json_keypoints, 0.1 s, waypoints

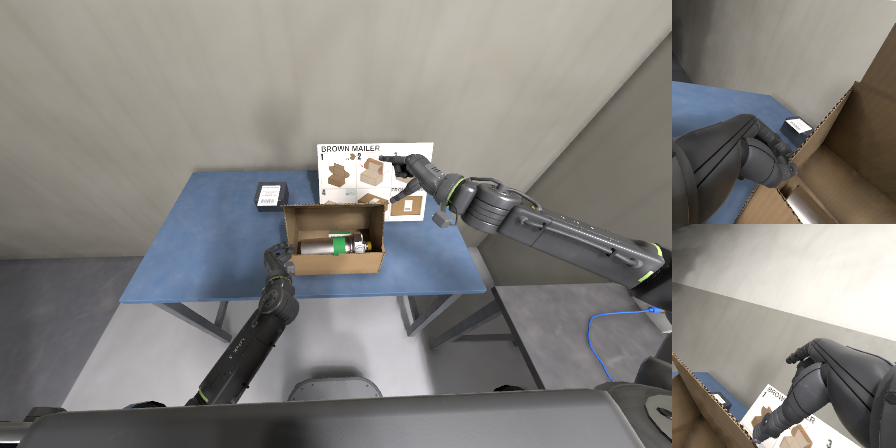R 516 -135 386, 45 60 -66, 66 27 70, 60, tips 13 -10 103, 13 87 104, 5 37 62, -8 34 56, -18 33 50. L 496 125 156, 82 -43 -37, -46 -89 -1, 1, tips 13 -30 104, 18 -45 106, 5 -43 105, -9 -36 47, -18 -35 43. Base. Head -2 51. Camera 128 -4 714, 62 -2 -78, -4 -100 0
{"right": {"points": [462.1, -207.4, 464.6, 489.9, -145.7, 357.8, 542.7, -124.5, 413.4], "thumb": [12.9, -10.2, 103.2], "index": [12.5, 87.4, 104.3], "middle": [5.4, 36.5, 62.4], "ring": [-8.3, 33.6, 55.7], "little": [-18.0, 33.0, 50.0]}, "left": {"points": [397.2, 176.6, 200.2, 491.2, 115.7, 155.7, 501.1, 134.7, 155.8], "thumb": [12.8, -30.0, 103.9], "index": [18.2, -44.5, 106.2], "middle": [5.1, -43.4, 105.4], "ring": [-8.9, -36.3, 46.9], "little": [-18.3, -35.1, 43.0]}, "base": [0.0, 0.0, 0.000], "head": [-0.036, 0.895]}

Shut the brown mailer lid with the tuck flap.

{"right": {"points": [480.6, -143.6, 472.1, 506.6, -94.7, 358.4, 550.3, -56.2, 412.9], "thumb": [12.8, -10.5, 103.8], "index": [13.3, 88.6, 104.3], "middle": [5.4, 36.5, 62.5], "little": [-17.5, 32.3, 50.4]}, "left": {"points": [397.8, 176.3, 200.8, 491.5, 115.7, 155.5, 500.9, 133.4, 155.6], "thumb": [15.4, -43.5, 99.0], "index": [16.4, -31.3, 100.9], "middle": [5.5, -41.0, 104.2], "ring": [-9.1, -36.5, 46.8], "little": [-17.8, -34.4, 43.7]}, "base": [0.0, -0.3, 0.000], "head": [-0.034, 0.894]}
